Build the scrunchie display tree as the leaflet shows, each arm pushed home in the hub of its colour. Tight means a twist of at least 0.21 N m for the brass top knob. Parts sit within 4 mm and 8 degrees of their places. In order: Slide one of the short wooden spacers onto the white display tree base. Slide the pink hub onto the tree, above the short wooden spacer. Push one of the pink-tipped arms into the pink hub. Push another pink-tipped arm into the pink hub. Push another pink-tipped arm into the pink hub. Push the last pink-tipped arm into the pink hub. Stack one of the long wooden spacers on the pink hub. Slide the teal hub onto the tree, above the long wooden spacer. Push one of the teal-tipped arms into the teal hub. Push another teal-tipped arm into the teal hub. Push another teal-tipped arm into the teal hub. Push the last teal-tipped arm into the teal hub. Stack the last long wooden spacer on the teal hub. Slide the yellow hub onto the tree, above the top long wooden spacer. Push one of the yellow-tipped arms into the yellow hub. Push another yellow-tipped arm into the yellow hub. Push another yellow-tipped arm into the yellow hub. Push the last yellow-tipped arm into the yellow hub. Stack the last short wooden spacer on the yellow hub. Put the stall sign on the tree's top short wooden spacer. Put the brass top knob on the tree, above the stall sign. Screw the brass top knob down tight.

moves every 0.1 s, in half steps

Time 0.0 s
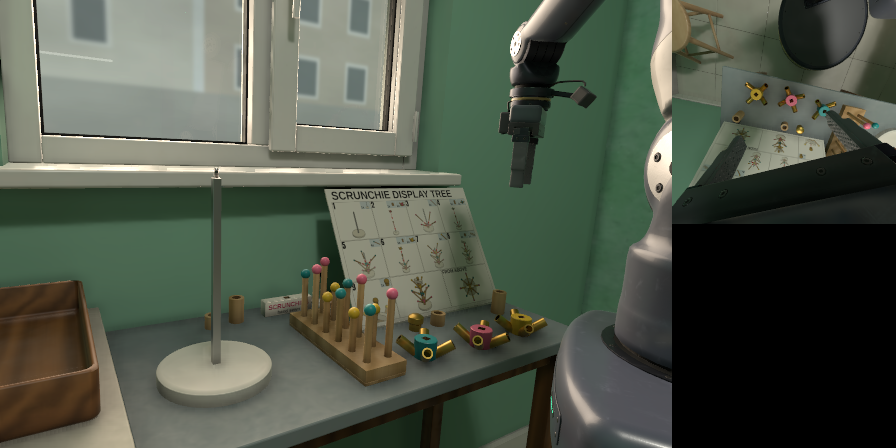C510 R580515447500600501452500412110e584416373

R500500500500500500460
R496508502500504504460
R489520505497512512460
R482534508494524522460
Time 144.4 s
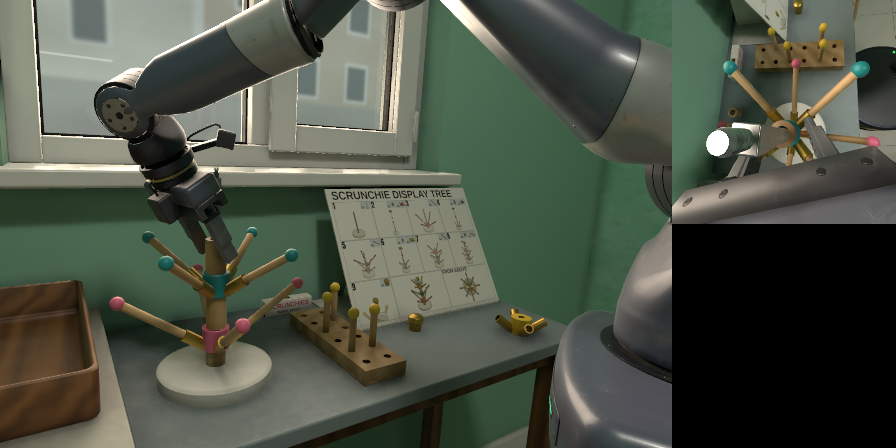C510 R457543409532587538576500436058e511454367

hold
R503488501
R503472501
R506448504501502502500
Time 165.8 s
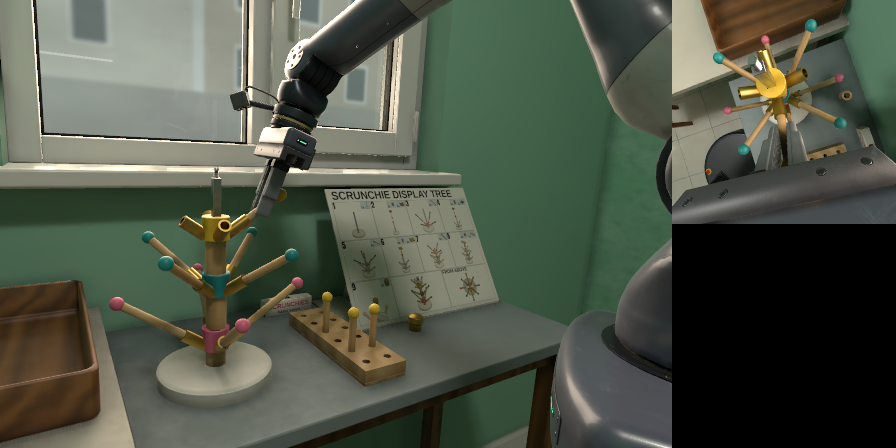C510 R471529416469594484451499587011e544430380

R504496500
R504496500
R504496500
hold
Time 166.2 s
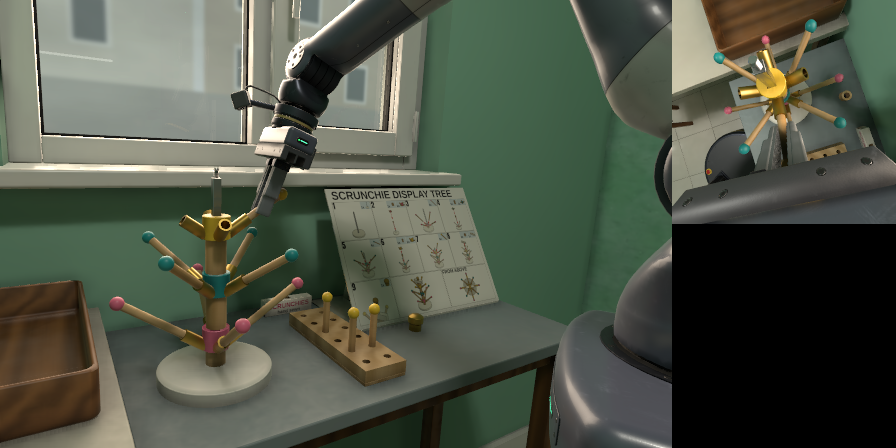C510 R471529416469594483451499587011e545429380

hold
R502498499500500500516
hold
hold
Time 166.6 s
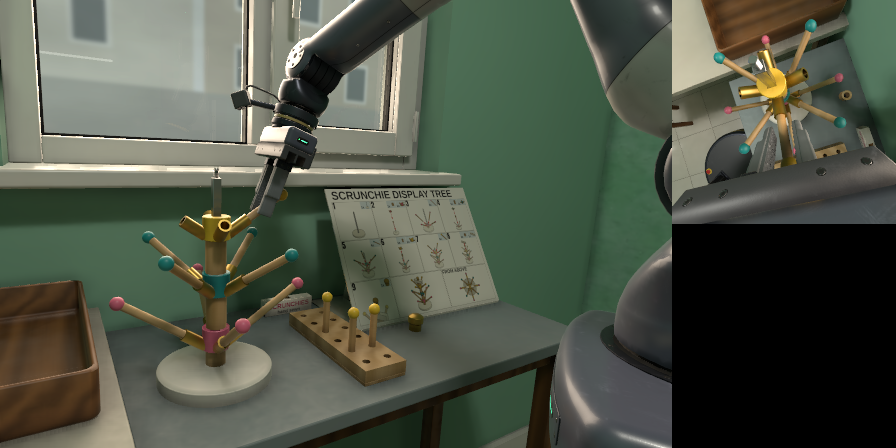C510 R471528416469594484451499587024e545429380

hold
R504496500
R513484505
R523468512
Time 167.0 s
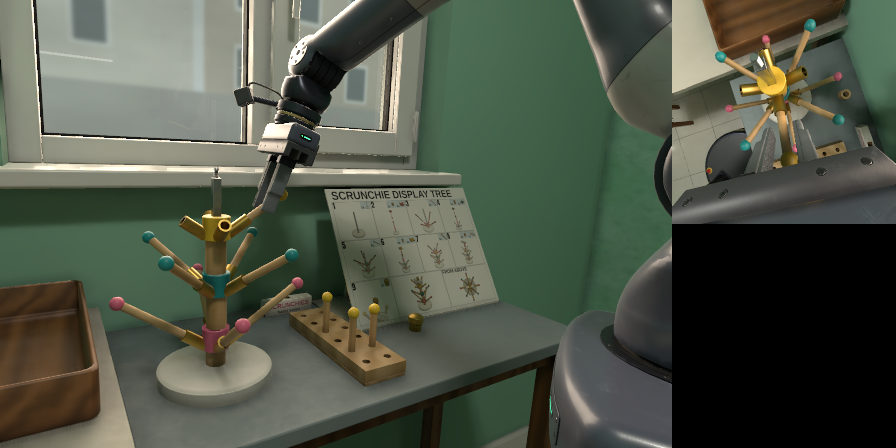C510 R473526417469594483451499587027e546429380

R537444523
R548424535
R554412548
R552406558
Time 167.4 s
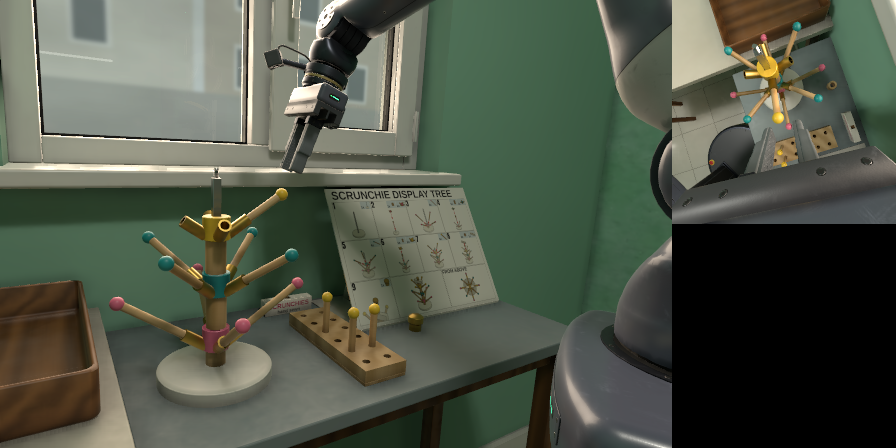C510 R482510426469594484451499587027e554424378

R552408562
R551408567
R554412572509494496500
R559422574519490494500
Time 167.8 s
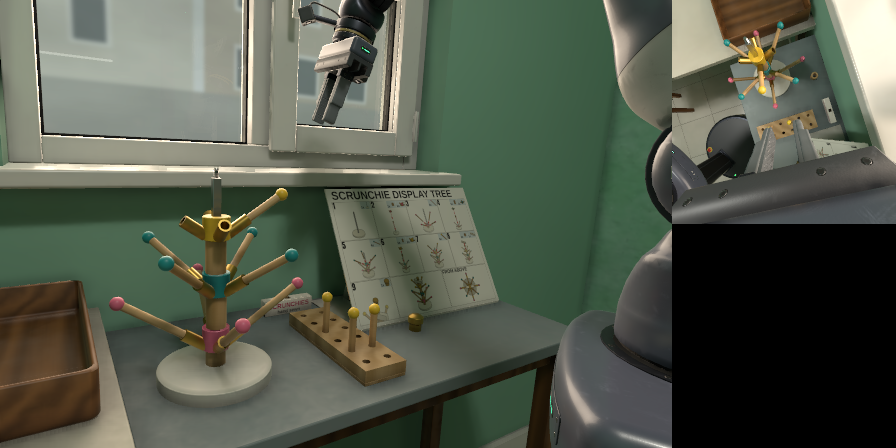C510 R494490441471595487448496586027e560423381

R569452566526486490500
R573488551533482485500
R555538515537480484500
R532580479538478483500
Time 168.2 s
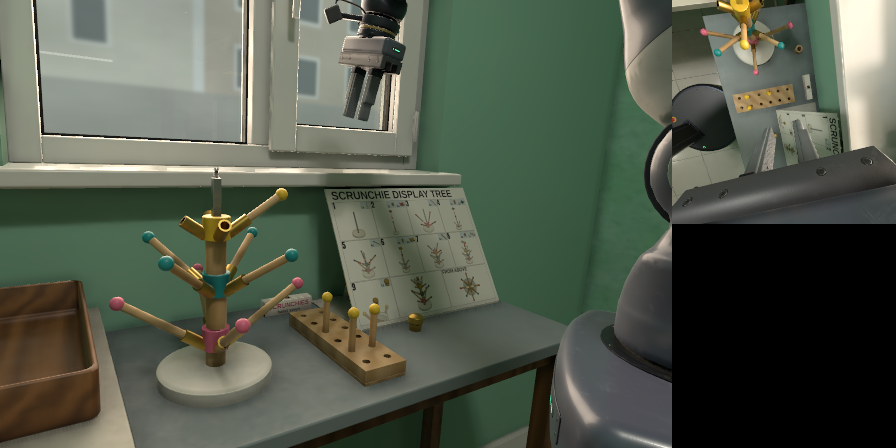C510 R507492449480598507437482575027e564420377

R516602458540476478500
R509606452543476474500
R507604451544476472500
R506596454542476471500
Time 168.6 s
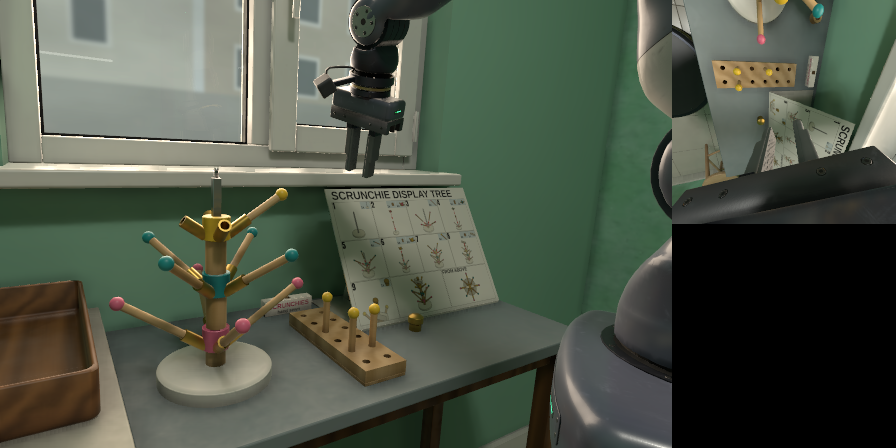C510 R509515439496593536420475555027e564417368

R503586457536478473500
R502582460532480473500
R500582461529482472500
R500586461529484472500
